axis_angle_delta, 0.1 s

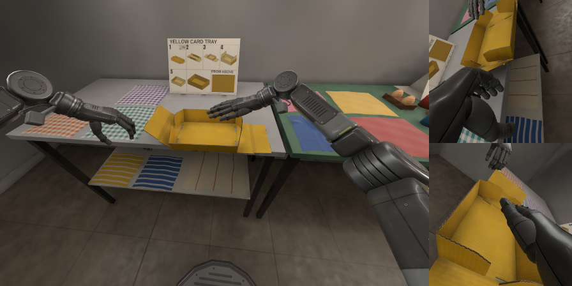R 610 -9 912, 0 27 -96, 4 96 27, 28, tips 55 104 74, 26 140 101, 4 153 102, -18 145 97, -40 123 85. L 490 386 924, 1 -2 -100, -50 87 -2, 57, tips 15 -11 124, 21 -83 125, 4 -83 125, -13 -84 122, -27 -85 109. Base. Head 6 36. Camera 163 11 1266, 70 8 -71, 10 -99 -2

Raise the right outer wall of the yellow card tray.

right position: -0.1 -0.7 -0.7; rotation: 0.96 -0.09 0.25 3.9; thumb: 0.0 0.0 0.0; index: 0.0 0.3 -0.4; ring: 0.0 0.0 0.0; little: 0.0 0.0 0.0
left position: 2.8 0.0 1.3; rotation: 0.11 0.06 -0.99 8.5; gripper: 5.7; thumb: 0.0 0.0 0.0; index: 0.0 0.0 0.0; middle: 0.0 0.0 0.0; ring: 0.0 -0.1 0.0; little: 0.0 0.0 0.0
base: 0.0 0.0 0.0
